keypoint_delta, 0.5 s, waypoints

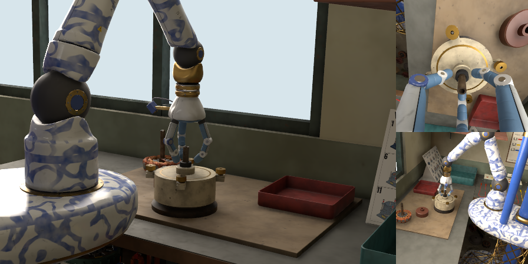R -21 329 1409, 0 100 -1, 73 1 69, 42, tips 0 -29 146, 25 14 146, -25 15 147. Base. Camera 473, 1 19 98, 100 -3 0

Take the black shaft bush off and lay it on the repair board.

R500514500503500503497500497t500500500i499499500m501500500 B500500500
